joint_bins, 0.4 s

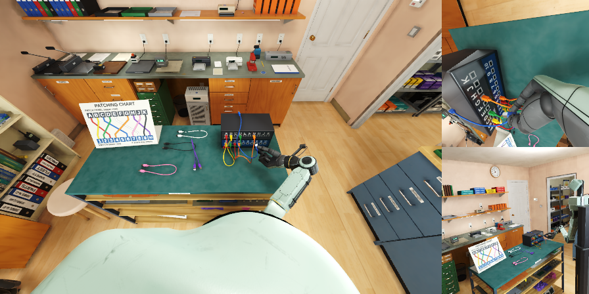R joints 15 21 84 60 -102 98, 643 102 1007, 14 99 9, 5 9 -99, 0, tips 19 43 148, 22 69 150, 8 54 76, -14 52 67. Torso joints 703. Base. Head 30 52. Camera 96 37 1676, 53 31 -79, 50 -87 0

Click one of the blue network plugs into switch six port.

113 129 110 98 145 156 0 128 128 128 128 128 128 128 128 128 128 128 128 128 128 128 128 128 128
